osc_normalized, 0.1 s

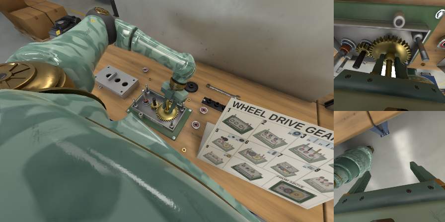R 121 -526 130, 0 -1 -100, 1 -100 1, 110. L 323 219 75, -43 2 -90, -4 -100 0, 29. Base. Head 40 60. Camera 107 43 536, 38 32 -87, 64 -77 0

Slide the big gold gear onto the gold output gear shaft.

[0.000, 0.000, 0.000, 0.000, 0.000, 0.000, -1.00, 0.000, 0.001, -0.020, 0.000, 0.000, 0.000, 1.00, 0.000, 0.000, 0.000, 0.000, 0.000]
